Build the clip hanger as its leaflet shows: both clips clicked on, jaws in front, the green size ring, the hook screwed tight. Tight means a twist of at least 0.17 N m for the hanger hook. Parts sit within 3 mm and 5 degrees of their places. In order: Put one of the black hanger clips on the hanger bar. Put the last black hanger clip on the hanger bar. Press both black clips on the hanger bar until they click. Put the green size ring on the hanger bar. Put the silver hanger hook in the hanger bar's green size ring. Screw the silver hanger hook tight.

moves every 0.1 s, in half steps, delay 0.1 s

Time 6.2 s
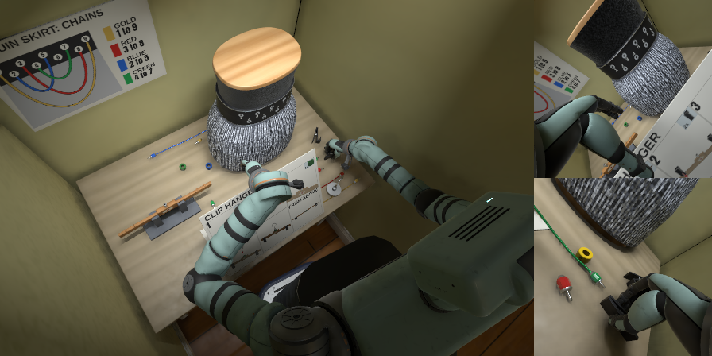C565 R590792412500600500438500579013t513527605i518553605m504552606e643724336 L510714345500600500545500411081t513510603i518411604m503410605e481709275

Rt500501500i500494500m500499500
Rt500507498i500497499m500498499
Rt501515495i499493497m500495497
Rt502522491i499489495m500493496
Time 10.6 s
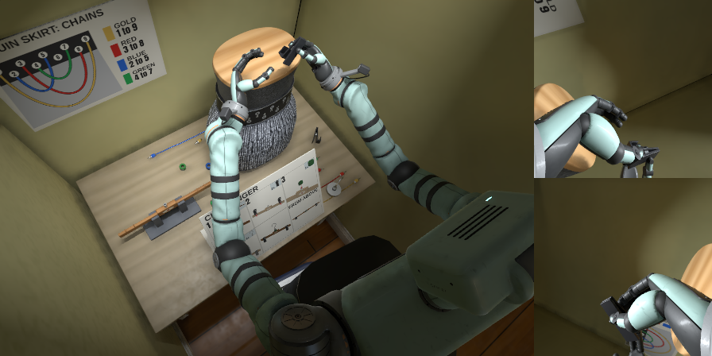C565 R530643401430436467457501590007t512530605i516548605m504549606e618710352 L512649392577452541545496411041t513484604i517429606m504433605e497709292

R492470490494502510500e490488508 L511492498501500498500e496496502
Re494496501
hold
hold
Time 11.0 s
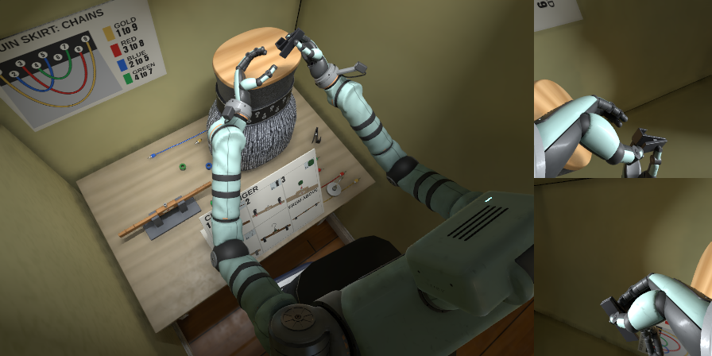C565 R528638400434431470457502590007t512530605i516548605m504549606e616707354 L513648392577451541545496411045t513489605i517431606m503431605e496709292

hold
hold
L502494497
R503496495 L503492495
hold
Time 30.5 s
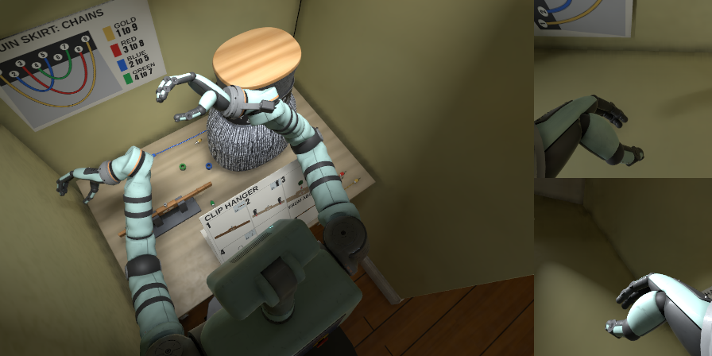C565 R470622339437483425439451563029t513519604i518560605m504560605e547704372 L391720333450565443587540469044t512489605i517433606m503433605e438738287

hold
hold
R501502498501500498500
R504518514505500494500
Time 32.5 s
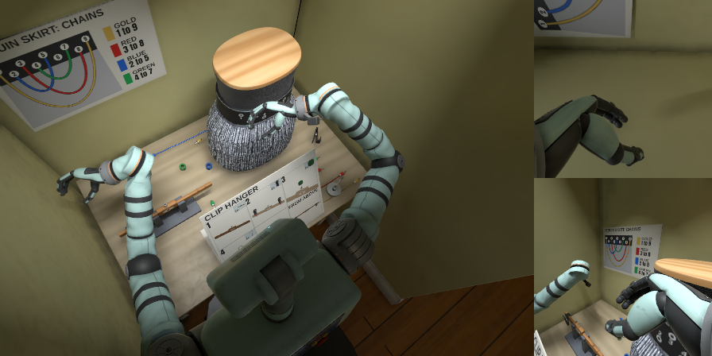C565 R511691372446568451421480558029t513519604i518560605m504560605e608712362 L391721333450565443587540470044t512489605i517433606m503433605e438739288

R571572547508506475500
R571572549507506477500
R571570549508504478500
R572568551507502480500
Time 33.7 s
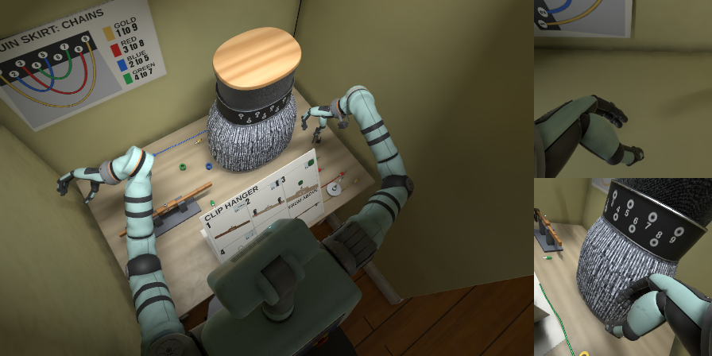C565 R560744409487596474417503555029t513519604i518560605m504560605e619726349 L391721333450565443586540469044t512489605i517433606m503433605e438739288

R544588547535478472500
R538592548536476470500
R532592548537476469500
R522586548535478472500
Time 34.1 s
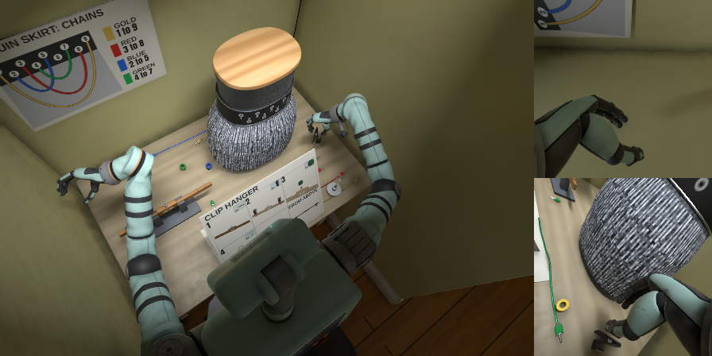C565 R571764420510600498409510541029t513519604i518560605m504560605e614735348 L391721333450565443587540469044t512489605i517433606m503433605e438739288

R513576550531482476500
R505556546521488484500
R500536537512494492500
R498516521
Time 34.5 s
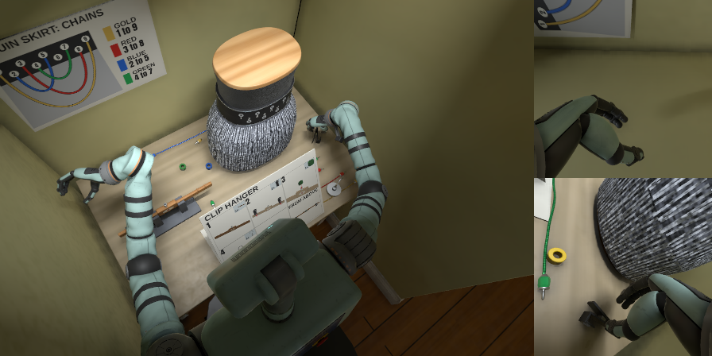C565 R574778431522596517407516532029t513519604i518560605m504560605e607742349 L391721333450565443586540469044t512489605i517433606m503433605e438739288

R498502506503500497500
hold
hold
hold
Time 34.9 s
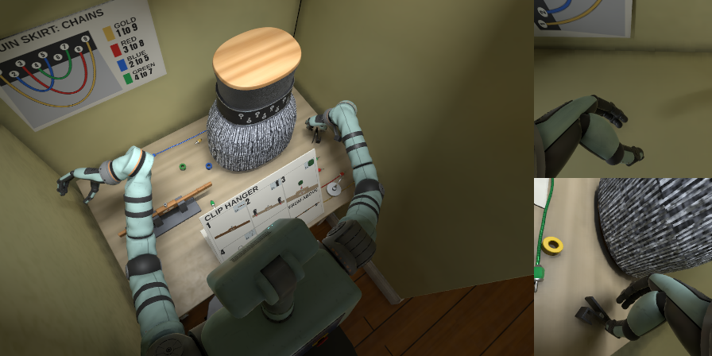C565 R575780434524595519407517532029t513519604i518560605m504560605e604743350 L391721333450565443586540469044t512489605i517433606m503433605e438739288

hold
R496496499
R496496499
hold
hold
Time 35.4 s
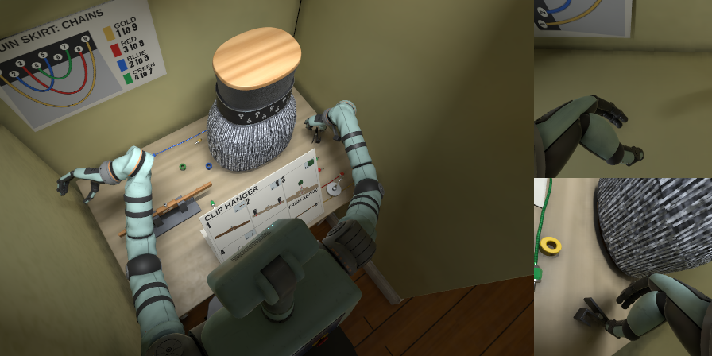C565 R574781434524595519407517532029t513519604i518560605m504560605e604743351 L391721333450565443587540469044t512489605i517433606m503433605e438739288

R504512501502500501500
R508528506502498501500
R506532505
R506530502
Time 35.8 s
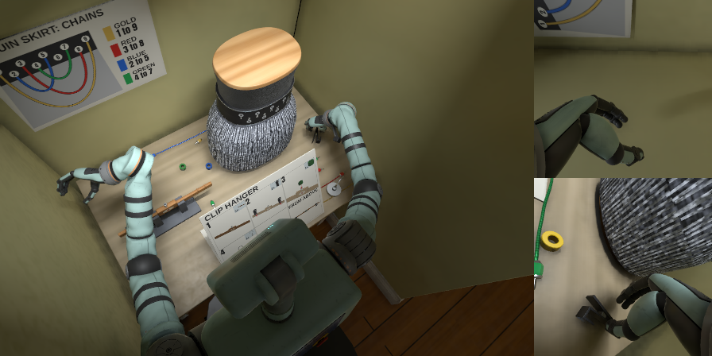C565 R575784435523595520406516531029t513519604i518560605m504560605e603744351 L391721333450565443587540469044t512489605i517433606m503433605e438739288

R504524501
R503516500
R501508498
hold
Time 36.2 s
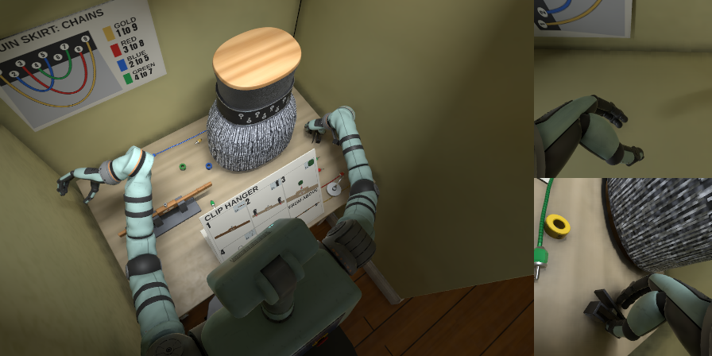C565 R576790436523595520406516531029t513519604i518560605m504560605e601745351 L391721333450565443587540469044t512489605i517433606m503433605e438739288

R500498497
Rt500503500i500498500m499497500
Rt500505500i500495500m499495500
Rt500505500m500495500
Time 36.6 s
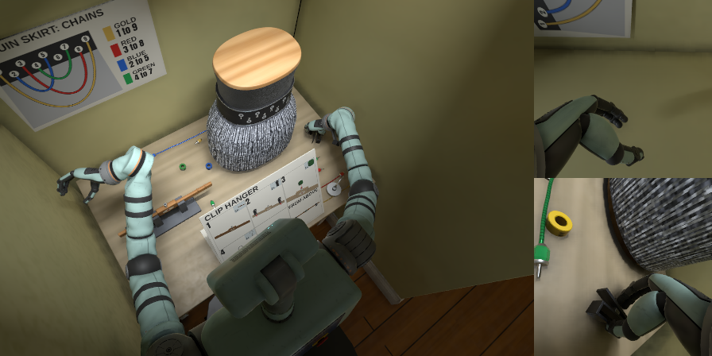C565 R576791436523595520406517531028t513519604i518559605m504560605e600745351 L391721333450565443587540469044t512489605i517433606m503433605e438739288

Rt500504500i500495500m500495500
Rt500504500i500495500m500494500
Ri500495500m500495500
Rt500504500i500495500m500494500
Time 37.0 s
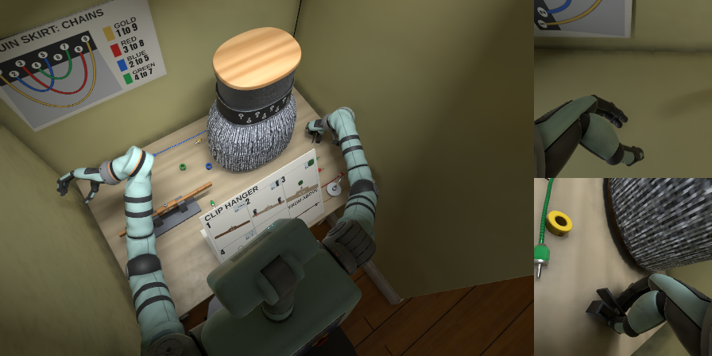C565 R576791436523595520406517531016t513525604i518553605m503553606e601745351 L391721333450565443587540469044t512489605i517433606m503433605e438739288

Rt500504500i500495500m500494500
R500494497t500499500m500496500
R500490497t500507498i500496498m500498498
R500486497t501516494i499492496m500497497
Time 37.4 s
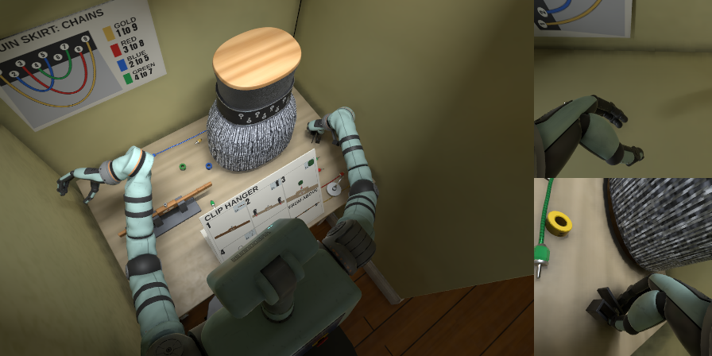C565 R576791436523595520406517531010t513526605i518549606m503548606e601745351 L391721333450565443587540469044t512489605i517433606m503433605e438739288

R500476497t502522492i499489495m501495497e493498505
R500464497m501494497
R500454497t502518493i499488495
R500454497i499487495m500493497
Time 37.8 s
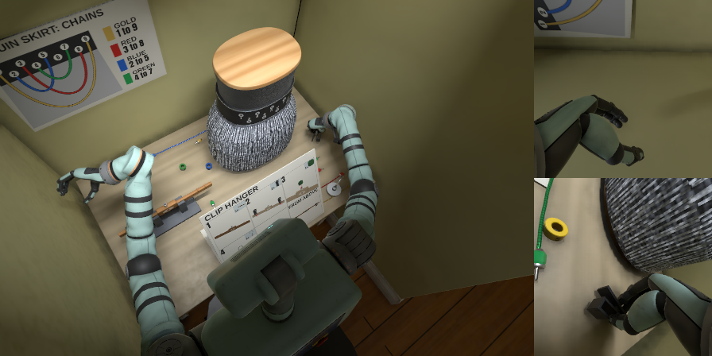C565 R576787436523595520406516531007t513529604i518548605m504548605e601745351 L391721333450565443587540469044t512489605i517433606m503433605e438739288

R500470497
R500486497
hold
hold
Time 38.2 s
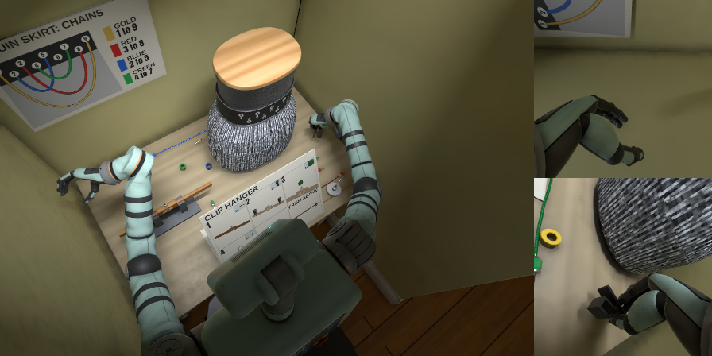C565 R576781436523595520406517531007t513529604i517549605m503548605e603743352 L391721333450565443587540469044t512489605i517433606m503433605e438739288

R496470483502500504500 L508474506507510498500
R492444467504498511500 L515450513515518497500
R481422455506494521500 L521442512519520496500
R466408448508492528500 L525442513521520497500
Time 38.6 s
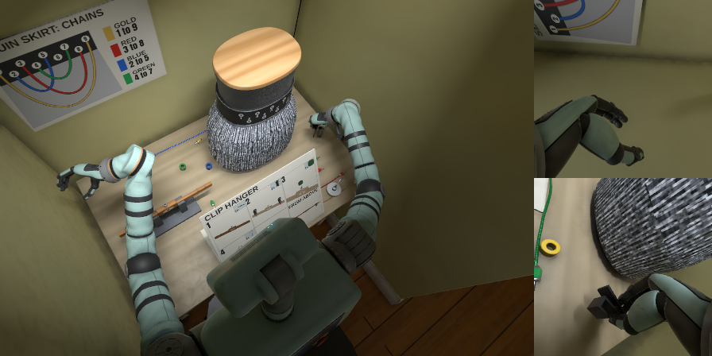C565 R575775433520596522406513531007t513529604i517549605m503548605e606742349 L392716336447569450585541466044t512489605i517433606m503433605e438737289

R456404444508492531500 L525444511520518498500
R448404443508492533500e517506480 L523448509517516499500
R444404445507492535500e507508485 L523452509517516499500
R443406444504492535500e505506491 L525454508517516499500
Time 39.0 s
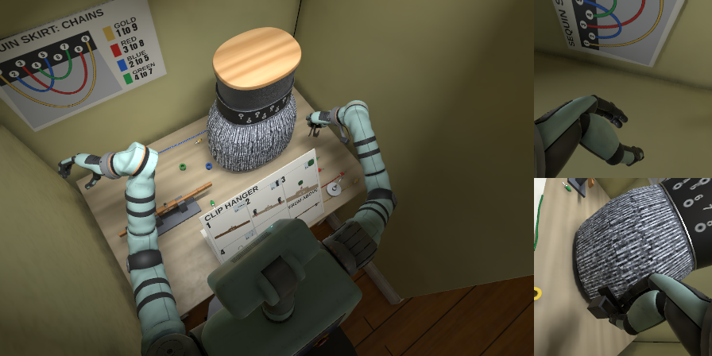C565 R567758423501596528404493526007t513529604i517549605m503548605e613743343 L397705339443575467581544461044t512489605i517433606m503433605e439733292

R441408442503494534500e501504496 L526454506517514499500
R438410443501494533500e496504502 L526454506514514499500
R436410443500494531500e491502508 L526454506514516499500
R434412442498494530500e487500512 L526456506516518500500
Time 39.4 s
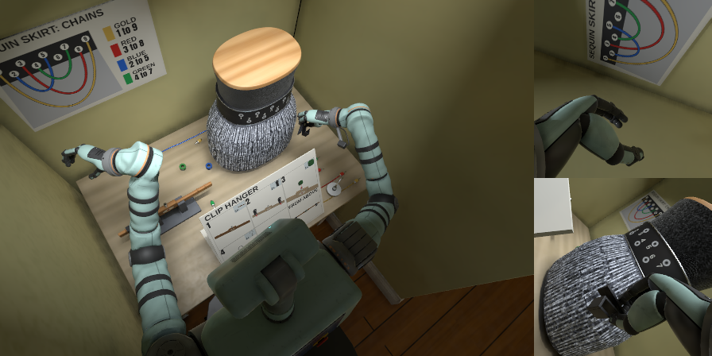C565 R551735410473591531408466520007t513529604i517549605m503548605e614744341 L403695342441579485576548457044t512489605i517433606m503433605e441730295

R433416440494496529500e486494517 L526454506516520500500
R430418438491496526500e483490523 L525452508517522499500
R427420438489498525500e481484531 L526452509517524499500
R424422441485498524500e478478539 L528452510516526500500e495478509
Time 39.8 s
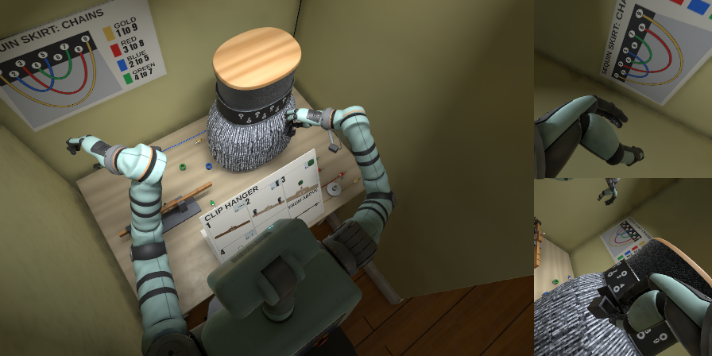C565 R538720399456586528415450520007t513529604i517549605m503548605e612742345 L409686345440580501570553452044t512489605i517433606m503433605e442726298

R420426443482500521500e471470546 L528448513516528500500e494476508
R416426445480500520500e465462551 L527446515517530499500e495474506
R413428448479502519500e456454555 L528444513518532497500
R409428452477504518500e445448559 L527442515520534498500
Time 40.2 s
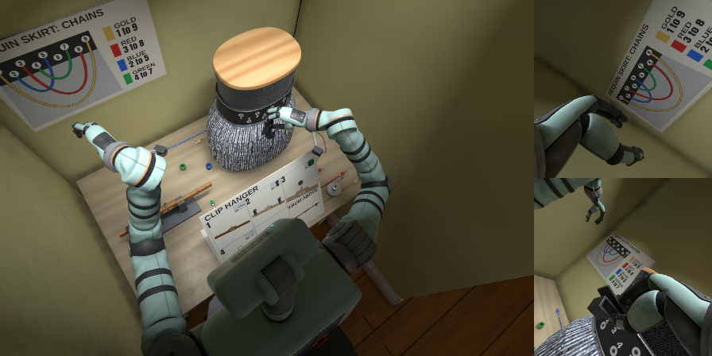C565 R518702385442580517425440527007t513529604i517549605m503548605e607734355 L416674350444579526559559445044t512489605i517433606m503433605e442720300

R405428461479506516500e430446558 L525442516520536498500e474470496
R401430471480508514500e414448555 L526440519518536497500t500502500i500498500m500498500e457462489
R399430483483510517500e401454549 L523440519518536494500e455460488
R399430493486512517500e393458540 L520442520516534493500e468466491
